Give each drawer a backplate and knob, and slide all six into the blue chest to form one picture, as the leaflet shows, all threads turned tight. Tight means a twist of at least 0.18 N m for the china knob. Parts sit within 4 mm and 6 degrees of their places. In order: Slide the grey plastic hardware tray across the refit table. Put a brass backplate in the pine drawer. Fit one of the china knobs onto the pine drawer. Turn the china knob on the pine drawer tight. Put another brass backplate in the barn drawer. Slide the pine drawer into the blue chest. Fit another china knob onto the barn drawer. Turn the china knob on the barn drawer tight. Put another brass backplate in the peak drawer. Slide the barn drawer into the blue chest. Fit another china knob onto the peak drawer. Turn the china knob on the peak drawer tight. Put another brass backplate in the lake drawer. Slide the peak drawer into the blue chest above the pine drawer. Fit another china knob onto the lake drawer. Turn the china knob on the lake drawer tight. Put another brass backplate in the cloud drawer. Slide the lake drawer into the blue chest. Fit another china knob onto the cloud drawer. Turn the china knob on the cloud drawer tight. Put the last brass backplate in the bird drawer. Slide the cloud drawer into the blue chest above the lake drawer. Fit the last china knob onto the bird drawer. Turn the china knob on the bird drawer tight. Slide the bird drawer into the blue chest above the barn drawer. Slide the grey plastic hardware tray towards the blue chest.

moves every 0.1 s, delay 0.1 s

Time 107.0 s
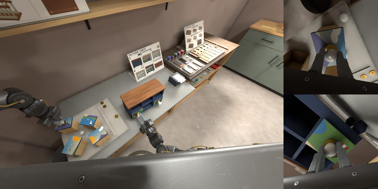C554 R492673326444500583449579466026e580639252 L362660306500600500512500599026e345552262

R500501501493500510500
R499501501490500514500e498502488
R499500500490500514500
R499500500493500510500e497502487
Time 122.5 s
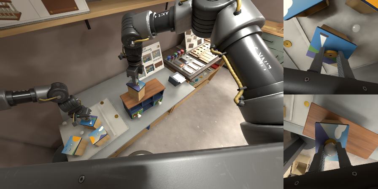C554 R489606349500600500523500597026e543513324 L403662312500600500400500493029e359563284

R500500501500440499500
R500500502500439500500e493485491
R500499502500440500500e495489493
R500499502500440500500e496494496
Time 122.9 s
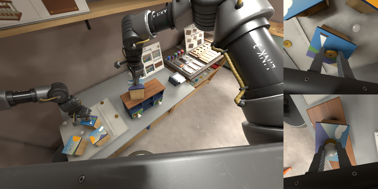C554 R489606349500600500445500583026e540508322 L403663312500600501400500493029e359563284

R499499501500439500500e500499500
R499500501500439500500e500500500
R499500501500440500500e500500500
R499500502500440500500e500500500
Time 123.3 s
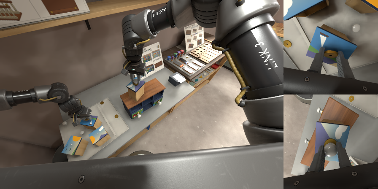C554 R489606349500600500401500517026e539507321 L403663312500600501400500493029e359563284

R499500502500442500500e500500500
R499500501500452500500e500501501
R499500501500467500500
R499499501500482500500
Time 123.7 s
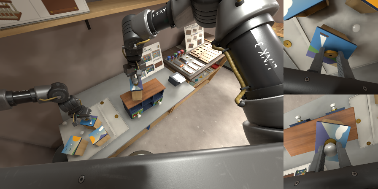C554 R489606349500600500417500444026e539507321 L403662312500600501400500493029e358563284

hold
hold
hold
L499504500
L499501500
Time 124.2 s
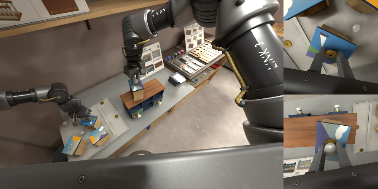C554 R489606349500600500427500432026e539507321 L403663312500600501400500493029e359563284

L499498500
L499495500
L500495500
hold
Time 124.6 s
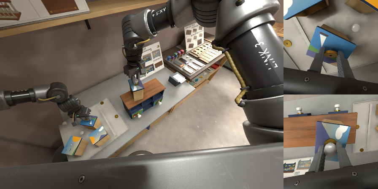C554 R489606349500600500427500432026e539506320 L403662312500600500400500493029e359563283

hold
hold
hold
R500500500 L500498500503500500500
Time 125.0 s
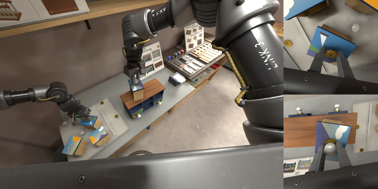C554 R489606349500600500427500432026e539506320 L403661312500600500400500493029e358562283

L500496500506500501500
L500493500512500502500
L500492500517500502500
L501493500522500502500e487503477
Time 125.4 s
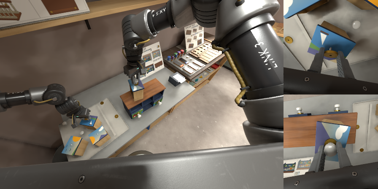C554 R489606349500600500427500432026e539506320 L403660312498599511400499493029e357562281

L501496501524500502500
L501500501524500502500
L501503500522500502500
L500504500516499502500
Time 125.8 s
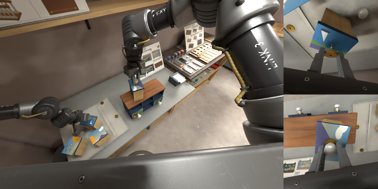C554 R489606349500600500427500432026e539506320 L404659313496591541400498493029e351565271

L499503499511499502500
L499501500
hold
hold
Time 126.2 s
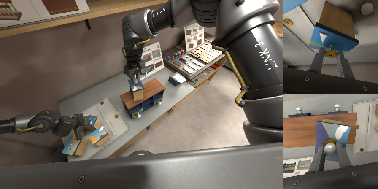C554 R489606349500600500427500432026e539506320 L403660313493585552400497491029e348571262

hold
hold
L501502499
L501503499
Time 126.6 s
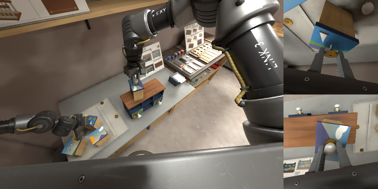C554 R489606349500600500427500432026e539506320 L403660313493585552400497491029e348570261

L501504499
L500504500
L500505500
L500505500
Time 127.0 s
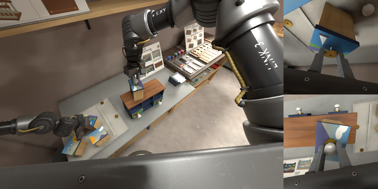C554 R489606349500600500427500432026e539506320 L403661312493585552400497491029e348572261

hold
hold
L500500499
L500501499
